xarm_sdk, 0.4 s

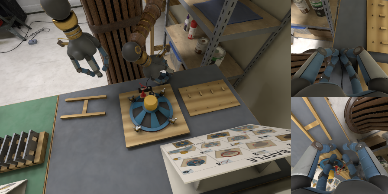R 329 -215 147, 11 13 -99, -7 99 13, 36, tips 0 -28 179, 28 0 179, 0 28 179, -27 0 179. L 391 127 22, 3 64 -76, 73 51 46, 15, tips 0 18 177, 15 0 176, 1 -16 176, -15 3 175. Base. Camera 860 -174 621, -53 18 -83, 39 92 -4
right.set_servo_cartesian([328.6, -214.6, 147.3, 172.7, 6.7, -176.7])
right.set_gripper_position(156)
right.move_thumb(0.0, -27.5, 178.9)
right.move_index(27.6, -0.1, 179.1)
right.move_middle(0.0, 27.8, 179.0)
right.move_ring(-27.4, 0.1, 179.0)
left.set_servo_cartesian([390.9, 127.2, 21.9, 149.2, -27.1, 140.0])
left.set_gripper_position(64)
left.move_thumb(0.0, 17.8, 177.3)
left.move_index(15.4, -0.2, 176.5)
left.move_middle(1.2, -16.4, 176.2)
left.move_ring(-14.9, 2.8, 175.0)
base.move(0.0, 0.0, 0.0)

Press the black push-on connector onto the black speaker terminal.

right.set_servo_cartesian([328.7, -214.7, 147.2, 172.7, 6.7, -176.7])
right.move_thumb(0.0, -27.6, 178.9)
right.move_index(27.7, -0.1, 179.0)
right.move_middle(0.0, 28.0, 179.0)
right.move_ring(-27.5, 0.1, 178.9)
left.set_servo_cartesian([391.0, 126.6, 21.1, 144.9, -29.8, 138.0])
left.set_gripper_position(0)
left.move_thumb(0.0, 12.1, 174.7)
left.move_index(8.5, 0.0, 173.3)
left.move_middle(-0.2, -8.8, 172.8)
left.move_ring(-9.3, 0.2, 173.6)
